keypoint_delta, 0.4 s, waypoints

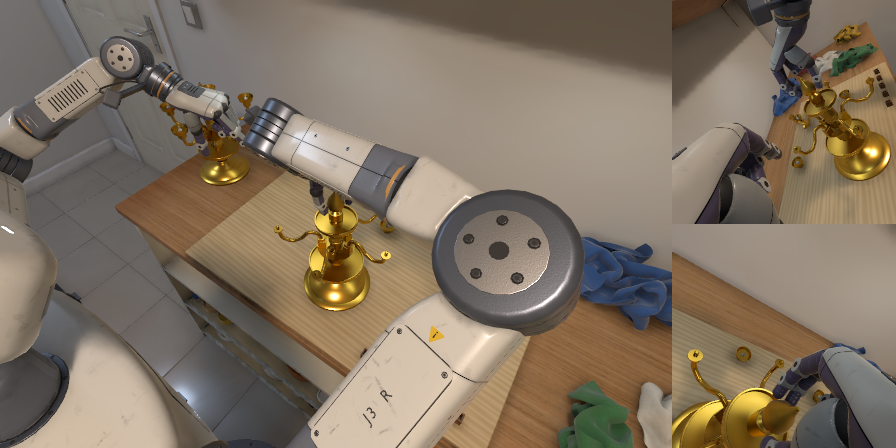R -6 468 482, 0 100 -1, 78 1 63, 36, tips 15 21 124, 24 72 125, 6 72 125, -10 41 61, -22 39 55. L -224 437 610, 28 96 -6, -94 28 21, 64, tips 15 8 124, 15 -99 126, 6 -43 74, -10 -40 66, -22 -39 59. Base. Camera 1603, -1 74 67, 100 1 0

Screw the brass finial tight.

R500500500544500484458499517t500500500i500500500m500500500r500499505l500500503 L500500500504498499496501501t500500500i500498499m500500500r500500500l500500500 B500500500
